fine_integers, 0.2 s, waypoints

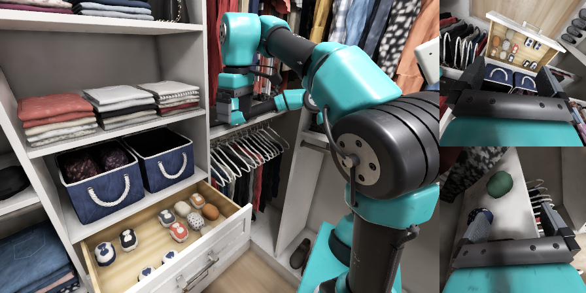R 658 -379 1244, -8 -93 -34, -88 23 -41, 94. L 417 165 1410, 0 0 -100, 0 100 0, 94. Camera 132 618 1572, 53 -72 -45, -80 -60 0
65789,-37878,124401,10611,-18680,12324,9400,41738,16488,140998,3,31409,-15,9400

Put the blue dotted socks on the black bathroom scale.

68716,-38537,124984,12421,-17451,12647,9400,41731,16492,141000,2,31413,-18,9400
